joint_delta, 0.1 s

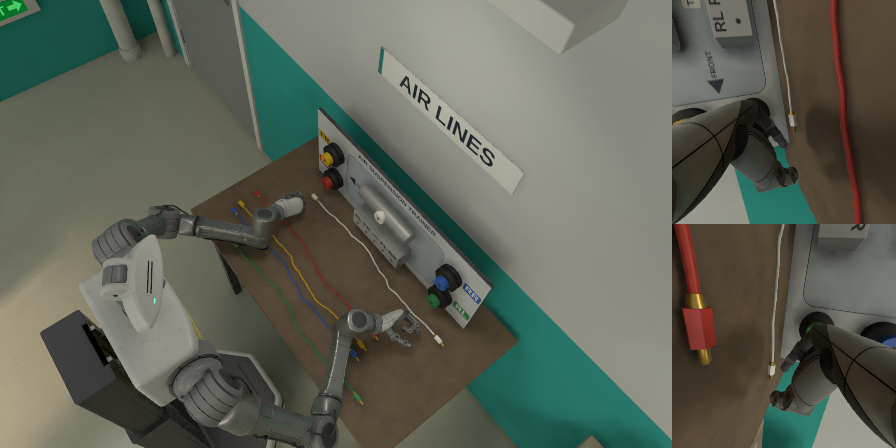R joints 21 31 -42 91 -28 -72 16, 671 -343 832, 26 -80 -53, 95 31 -1, 19, tips 15 26 134, 16 76 135, 7 46 80, -11 44 71. L joints 20 36 -45 96 -25 -66 15, 666 329 832, 39 75 -53, -88 47 1, 20, tips 14 -25 134, 17 -76 135, 6 -47 80, -11 -43 71. Torso joints 760. Base. Camera 131 -603 2493, 31 39 -87, 80 -61 1

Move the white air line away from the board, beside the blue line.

R533517502434530583502501t500500500i500499500m500500500r500500499 L545494484437527586489499t500500500i500500500m500500500r500500500 B500500500
